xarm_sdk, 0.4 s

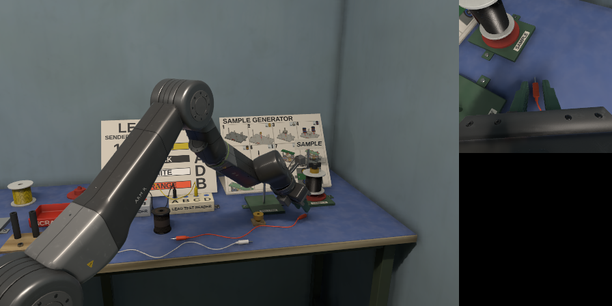R 861 -17 45, 65 -12 -75, -17 -98 0, 23. Base. Camera -83 -516 535, 73 62 -29, 65 -76 0
arm.set_servo_cartesian([860.7, -17.1, 44.6, 179.8, -41.7, -9.9])
arm.set_gripper_position(178)
base.move(0.0, 0.0, 0.0)

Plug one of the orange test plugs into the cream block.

arm.set_servo_cartesian([860.3, -15.3, 16.3, 180.1, -44.8, -9.7])
base.move(0.1, -0.2, 0.0)
